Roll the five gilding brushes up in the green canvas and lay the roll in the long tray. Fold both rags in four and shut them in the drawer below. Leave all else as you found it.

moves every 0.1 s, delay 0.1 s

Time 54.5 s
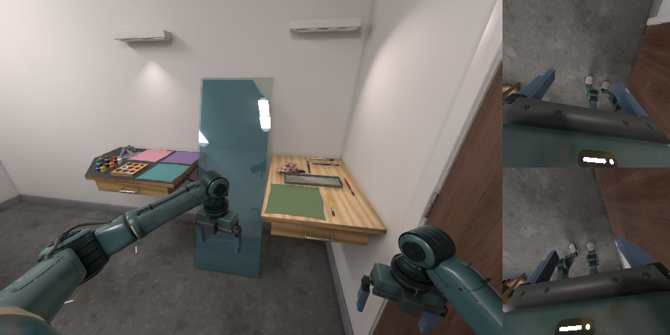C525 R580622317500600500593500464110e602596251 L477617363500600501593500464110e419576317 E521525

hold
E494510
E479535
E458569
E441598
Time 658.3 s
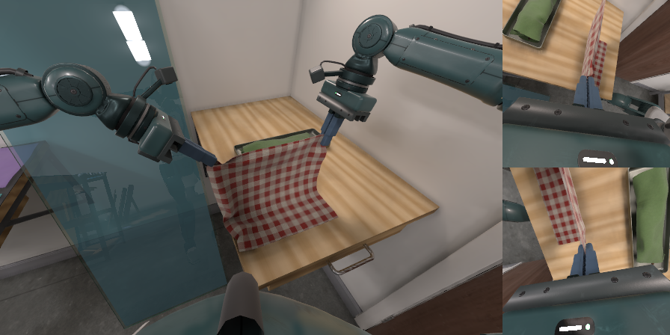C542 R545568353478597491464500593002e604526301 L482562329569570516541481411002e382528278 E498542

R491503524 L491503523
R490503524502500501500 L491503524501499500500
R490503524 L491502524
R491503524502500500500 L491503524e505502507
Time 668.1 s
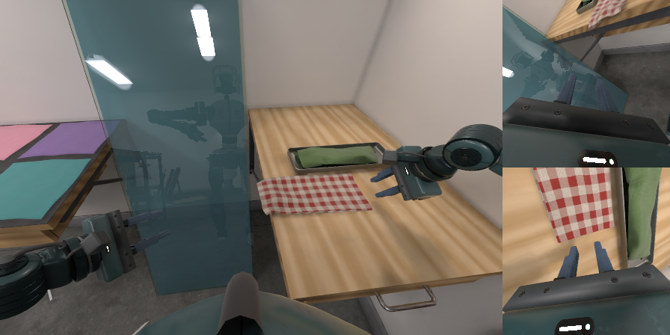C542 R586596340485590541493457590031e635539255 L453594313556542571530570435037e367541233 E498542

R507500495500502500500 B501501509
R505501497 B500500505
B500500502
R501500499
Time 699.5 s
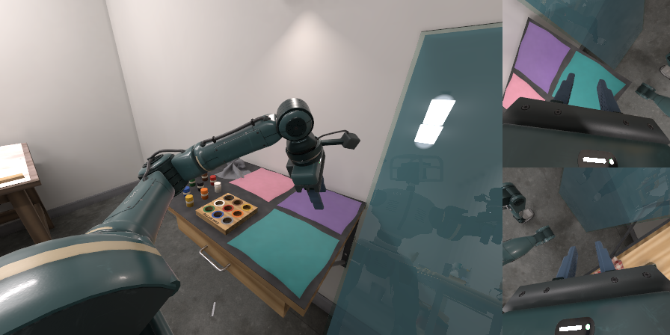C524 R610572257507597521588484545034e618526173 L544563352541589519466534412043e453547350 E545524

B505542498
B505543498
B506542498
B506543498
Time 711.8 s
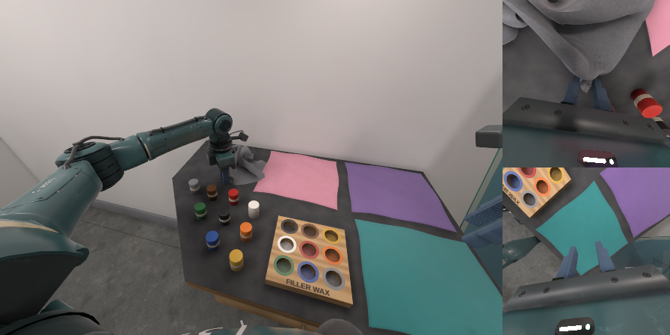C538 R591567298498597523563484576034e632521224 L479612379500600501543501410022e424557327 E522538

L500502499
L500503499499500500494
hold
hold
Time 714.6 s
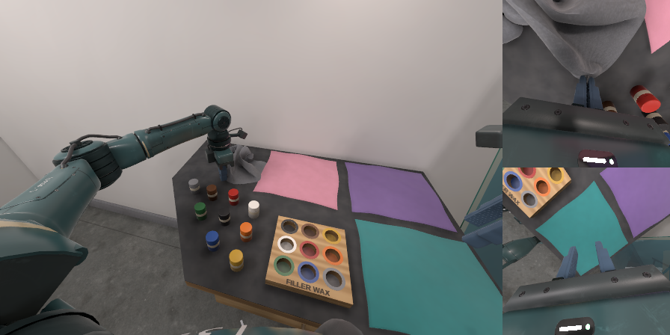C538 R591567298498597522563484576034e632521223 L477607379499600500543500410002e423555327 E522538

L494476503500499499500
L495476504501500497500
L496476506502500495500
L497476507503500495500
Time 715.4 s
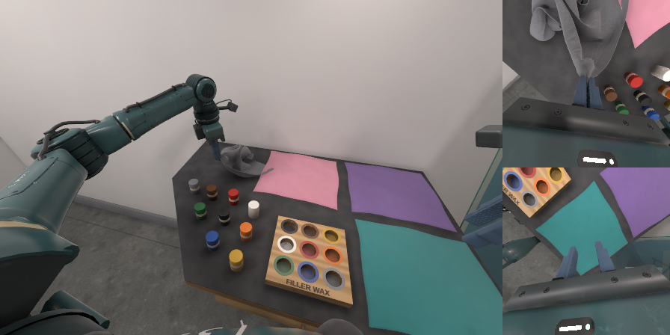C538 R591567298498597523563484576034e632521224 L474588383509599505543501410002e419549326 E522538

hold
hold
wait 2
L497498502501500500500
L494495505501501499500
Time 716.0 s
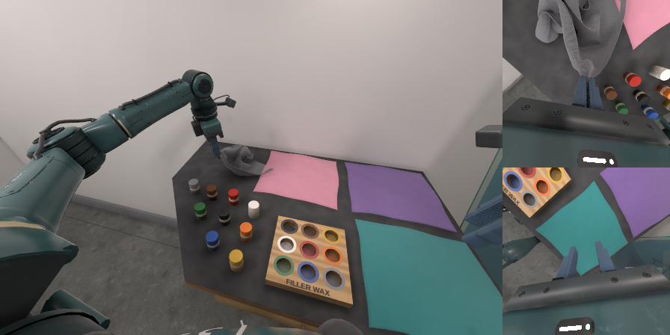C538 R591567298498597523563484576034e632521223 L474587383510599506543501410002e419549326 E522538

L491492507502501498500
L488490509503501497500
L487488510504502497500
L487488510503502497500
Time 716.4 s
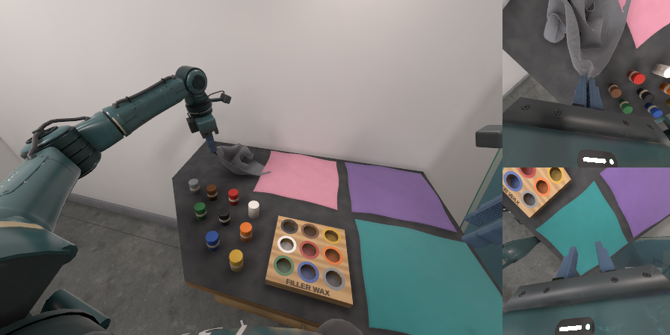C538 R591567298498597523563484576034e632521223 L470584386513599508542502409002e417548325 E522538

L487489509503502497500
L487488509503502497500
L491485509504502498500e494491497
L495483508504502498500e497491499
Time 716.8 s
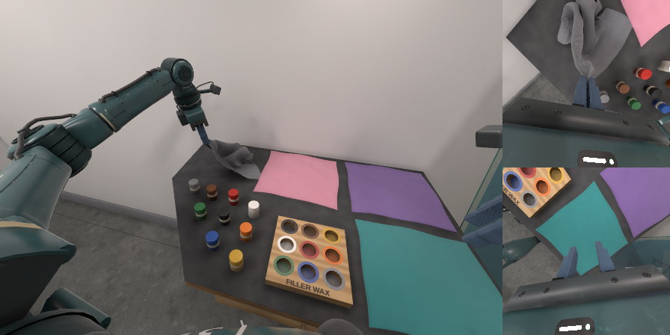C538 R591567298498597523563484576034e632521223 L464578390518598513539505408002e414546323 E522538

L497482507504502498500
L497481507504502498500
L497480507504502498500
L497481507504502498500
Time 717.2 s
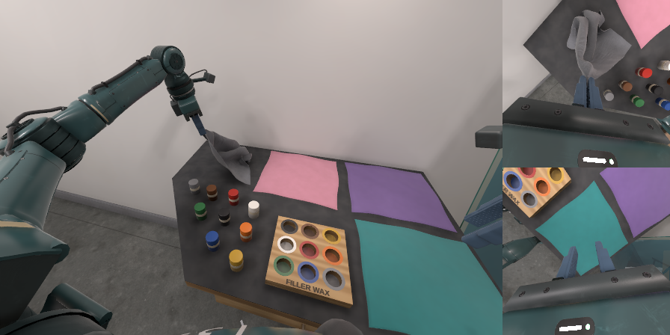C538 R591567298498597522563484576034e632521223 L463572393521596517537509407002e413544323 E522538

L498486506504502499500
L498489504
L499494502
L500498501501500499500
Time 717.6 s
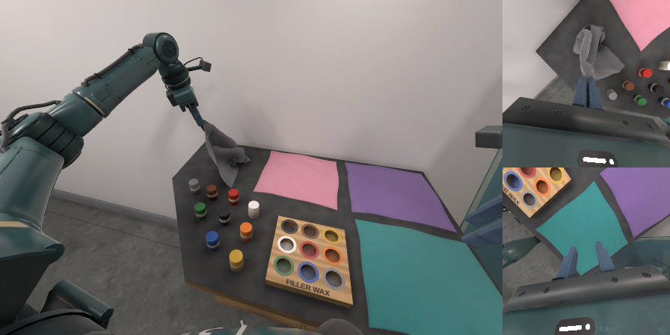C538 R591567298498597523563484576034e632521223 L461565395523595522535513407002e414541324 E522538

hold
hold
hold
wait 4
L502493500501501500500
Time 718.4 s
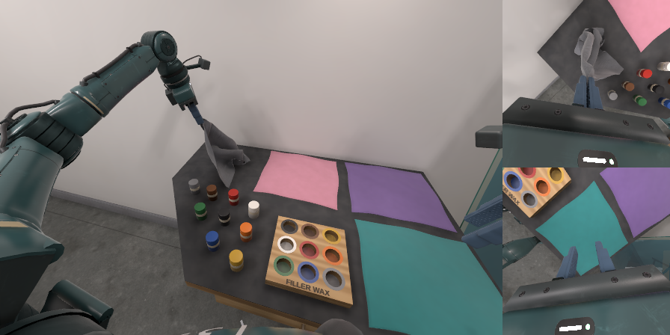C538 R591567298498597523563484576034e632521223 L462565395524595522535513407002e413542323 E522538

L505484500503502499500
L508474501506503497500
L510467501508503496500
L510464501509504496500
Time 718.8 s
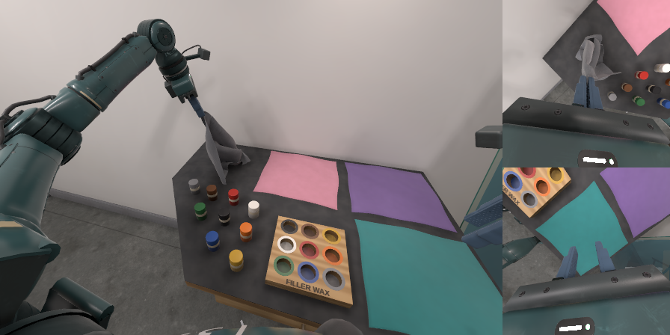C538 R591567298498597522563484576034e632521223 L464555395528592528532519407002e414539324 E522538

L511464500509504497500
L511463500509504497500
L511463500508503496500
L510463500508503496500e502486500
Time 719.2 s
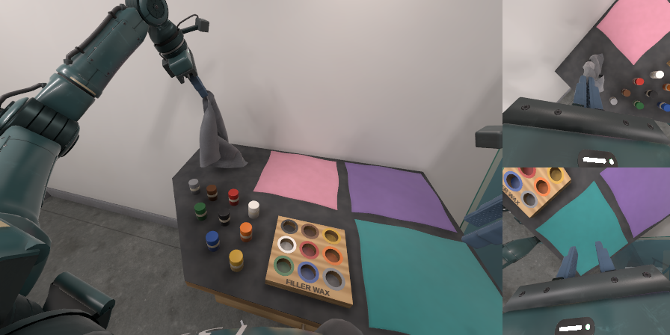C538 R591567298498597522563484576034e632521224 L469540395534586538528529409002e415535324 E522538

L510464500509504496500
L508464499509504497500
L507463498509504497500
L505462497509504497500
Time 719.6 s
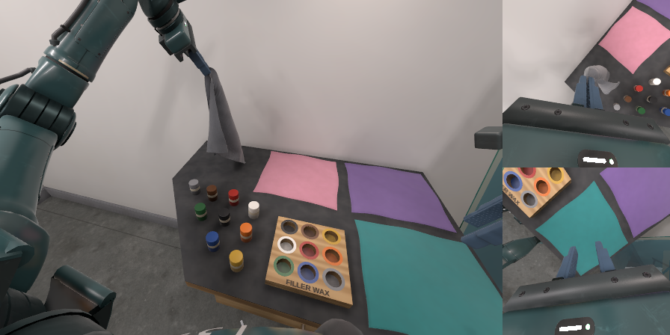C538 R591568298498597522563484576034e632521223 L472527395539580545525538411002e416531324 E522538

L505462496509503497500
L505463496509503497500
L505463497509504497500
L505462497509504497500
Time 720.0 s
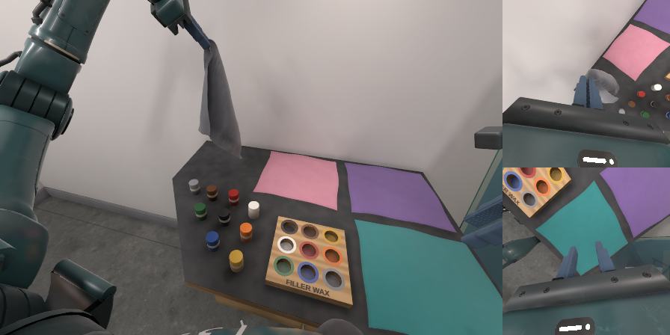C538 R591568298498597522563484576034e632521224 L474509393546571554522550416002e418526324 E522538

L505463496508503498500
L504470497507503498500
L503478498505502498500
L501489499503501499500
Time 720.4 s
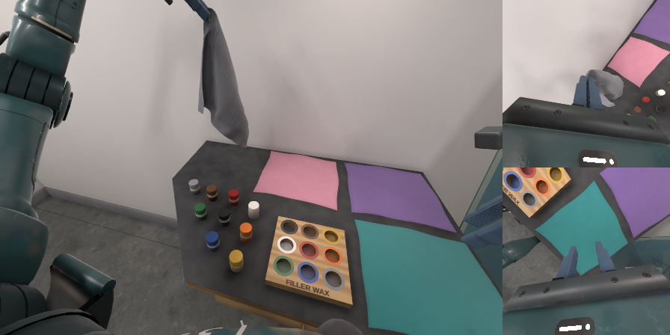C538 R591568298498597523563484576034e632521224 L476497392550564558520556420002e420522325 E522538

hold
hold
hold
hold
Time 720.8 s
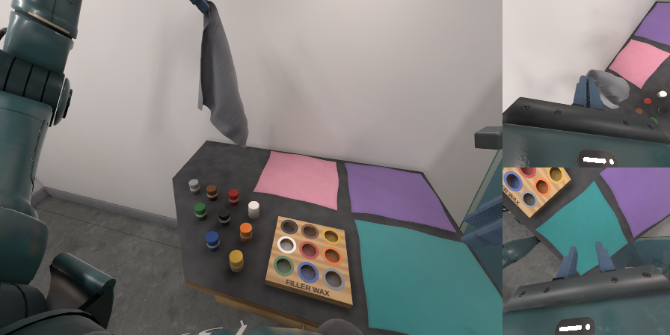C538 R591568298498597523563484576034e632521223 L476495392550563559520558421002e421521324 E522538

hold
hold
hold
hold
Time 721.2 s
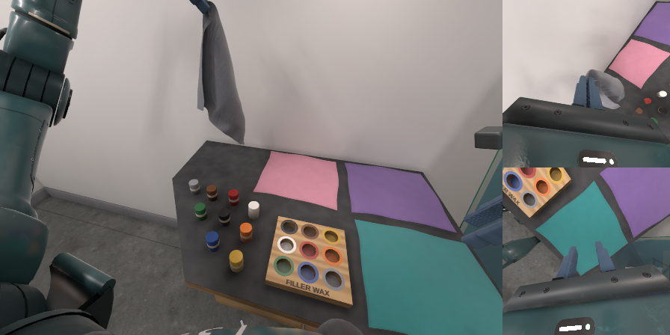C538 R591568298498597523563484576034e632521223 L476495392550563559520558421002e421521324 E522538

hold
hold
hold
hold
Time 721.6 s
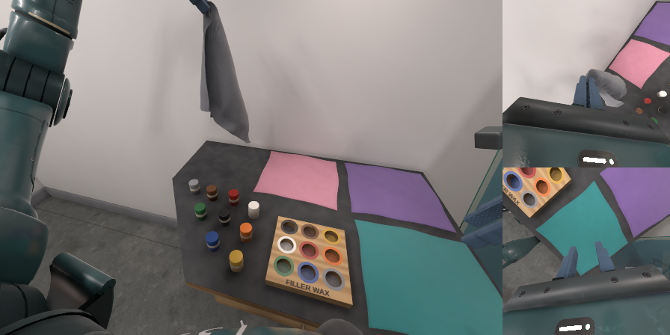C538 R591568298498597523563484576034e632521223 L476495392550563559520558421002e421521324 E522538

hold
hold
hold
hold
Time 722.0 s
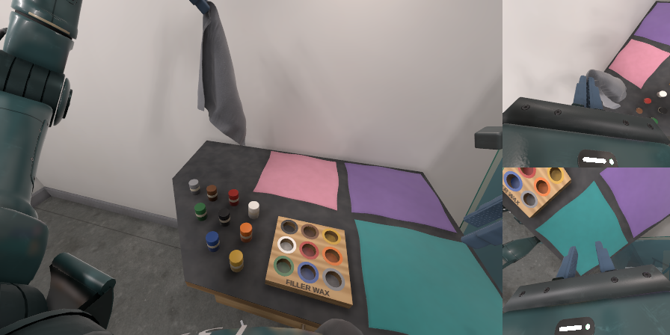C538 R591568298498597523563484576034e632521223 L476495392550563559520558421002e421521324 E522538

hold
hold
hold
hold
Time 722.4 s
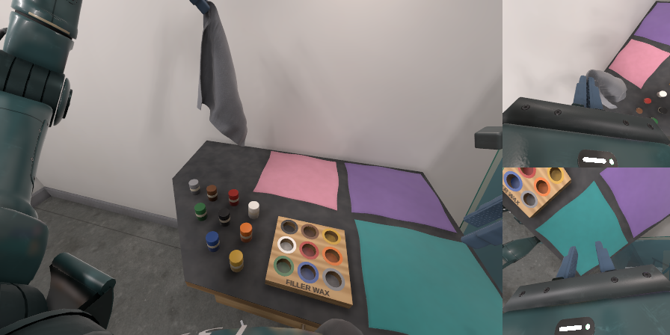C538 R591568298498597523563484576034e632521223 L476495392550563559520558421002e421521324 E522538

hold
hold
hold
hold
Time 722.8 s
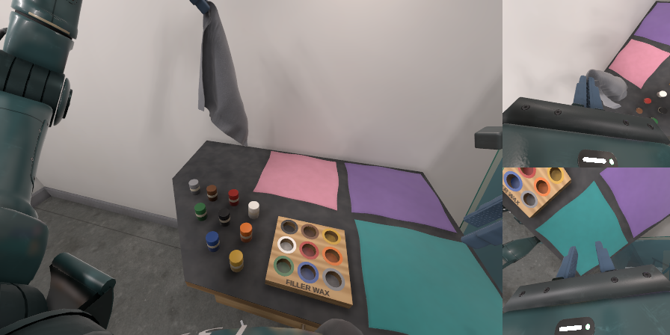C538 R591568298498597523563484576034e632521223 L476495392550563559520558421002e421521324 E522538

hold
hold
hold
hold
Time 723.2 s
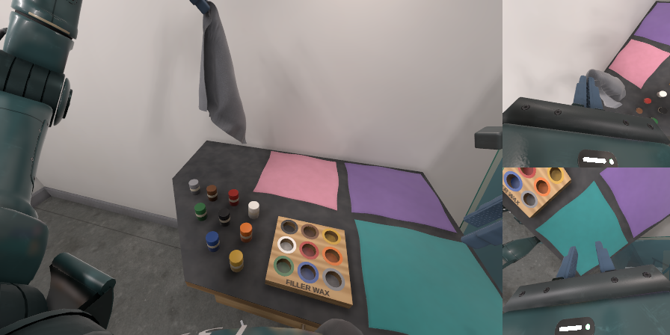C538 R591568298498597523563484576034e632521223 L476495392550563559520558421002e421521324 E522538

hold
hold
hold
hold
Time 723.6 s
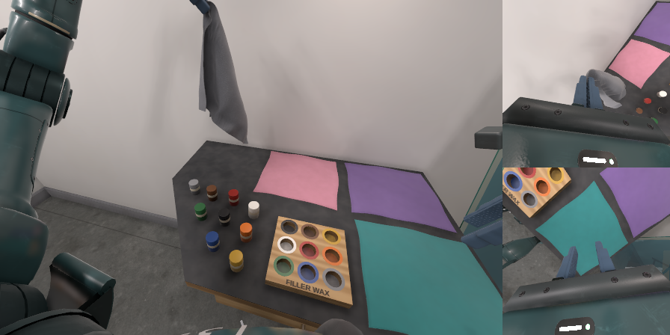C538 R591568298498597523563484576034e632521223 L476495392550563559520558421002e421521324 E522538

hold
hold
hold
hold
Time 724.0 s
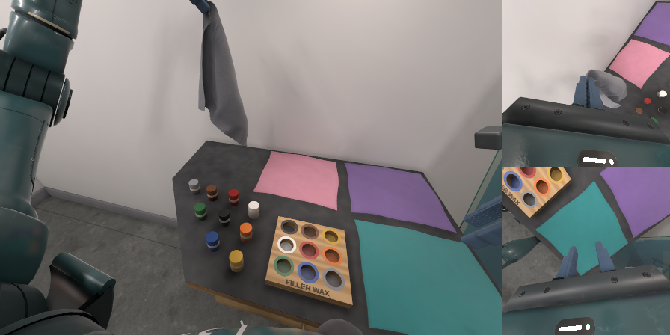C538 R591568298498597523563484576034e632521223 L476495392550563559520558421002e421521324 E522538

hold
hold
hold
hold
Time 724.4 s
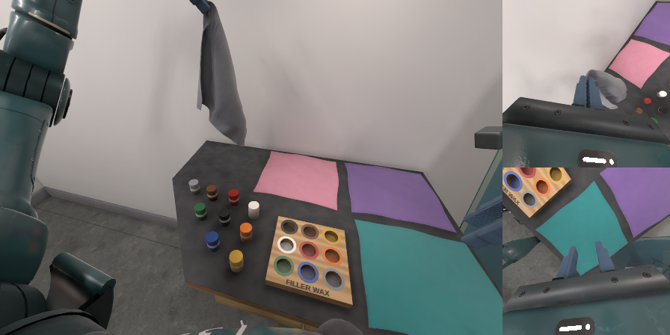C538 R591568298498597523563484576034e632521223 L476495392550563559520558421002e421521324 E522538

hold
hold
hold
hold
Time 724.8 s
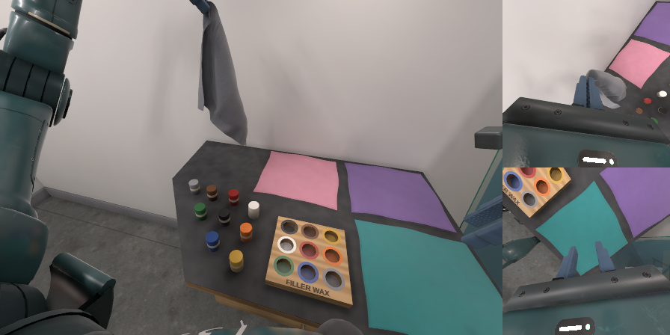C538 R591568298498597523563484576034e632521223 L476495392550563559520558421002e421521324 E522538

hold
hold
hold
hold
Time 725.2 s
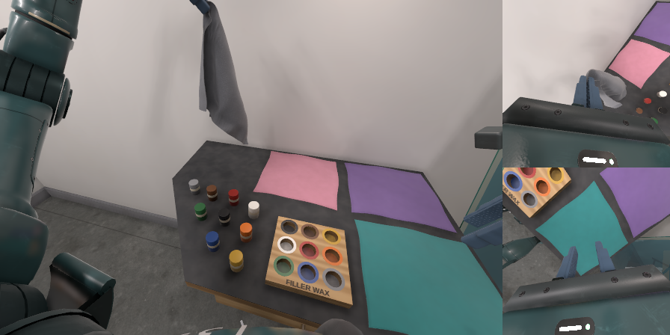C538 R591568298498597523563484576034e632521223 L476495392550563559520558421002e421521324 E522538

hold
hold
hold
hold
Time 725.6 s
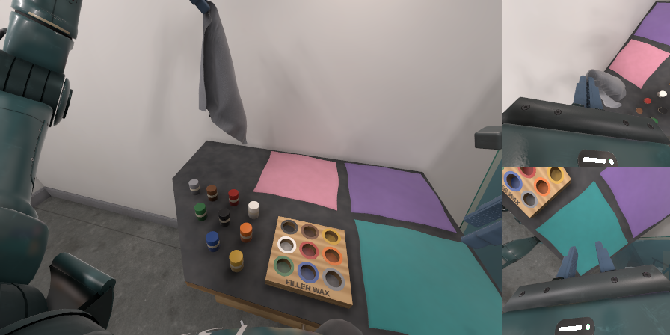C538 R591568298498597523563484576034e632521223 L476495392550563559520558421002e421521324 E522538

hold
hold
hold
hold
